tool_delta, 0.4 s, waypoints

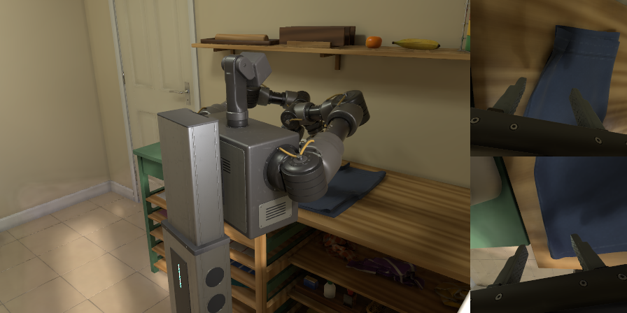R 155 636 1494, -19 97 17, 73 26 -63, 70. L 391 635 1699, 41 90 -12, 57 -36 -74, 70. Base. Camera 704, -1 34 94, 100 4 0

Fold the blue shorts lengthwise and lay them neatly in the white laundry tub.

R519574449496503547500 L481517474512502447500 B500500500
